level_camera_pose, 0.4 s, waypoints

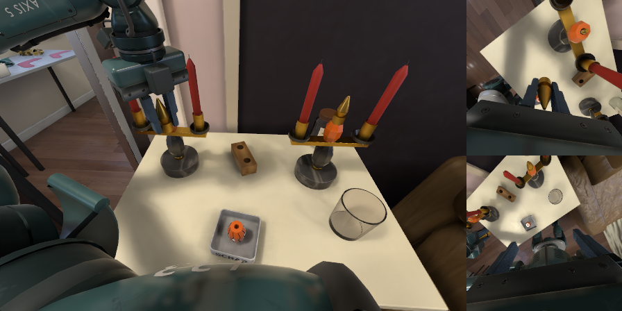R 170 -36 193, 0 100 0, 90 0 -43, 110. L -132 215 308, 1 100 0, 73 -1 68, 25. Base. Head 26 45. Camera 456, 0 70 71, 100 0 0
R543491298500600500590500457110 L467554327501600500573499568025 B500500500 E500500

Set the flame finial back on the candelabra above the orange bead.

L459539351500600500572500570016
